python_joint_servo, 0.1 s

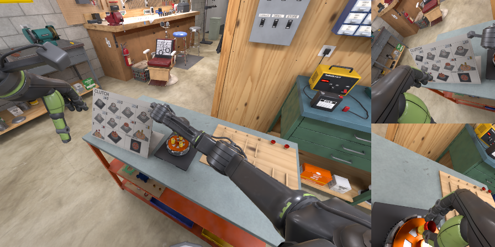R joints 59 -2 -50 52 3 -105 98, 614 -105 115, 1 0 -100, 40 -92 0, 13, tips 16 32 124, 24 59 126, 6 62 126, -10 42 56, -22 41 51. L joints 103 53 -66 122 81 -102 65, 425 194 426, 0 -1 -100, -100 0 0, 96, tips 15 12 123, 21 -106 124, 4 -106 125, -13 -107 122, -28 -104 102. Torso joints 461. Base. Camera 107 -17 656, 72 -17 -68, -22 -97 0
right.servo_j([1.028, -0.038, -0.866, 0.915, 0.053, -1.833, 1.710])
right.gripper.move(0.013)
right.move_thumb(0.016, 0.032, 0.124)
right.move_index(0.024, 0.059, 0.126)
right.move_middle(0.006, 0.062, 0.126)
right.move_ring(-0.010, 0.042, 0.056)
right.move_little(-0.022, 0.041, 0.051)
left.servo_j([1.804, 0.922, -1.145, 2.130, 1.410, -1.773, 1.141])
left.gripper.move(0.096)
left.move_thumb(0.015, 0.012, 0.123)
left.move_index(0.021, -0.106, 0.124)
left.move_middle(0.004, -0.106, 0.125)
left.move_ring(-0.013, -0.107, 0.122)
left.move_little(-0.028, -0.104, 0.102)
torso.move(0.461)
base.move(0.000, 0.000, 0.000)

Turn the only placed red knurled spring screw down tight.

right.servo_j([1.015, -0.021, -0.874, 0.959, 0.062, -1.831, 1.671])
right.gripper.move(0.000)
right.move_thumb(0.016, 0.040, 0.122)
right.move_index(0.023, 0.053, 0.124)
right.move_middle(0.006, 0.056, 0.124)
right.move_little(-0.022, 0.042, 0.051)
left.servo_j([1.804, 0.924, -1.144, 2.131, 1.410, -1.772, 1.141])
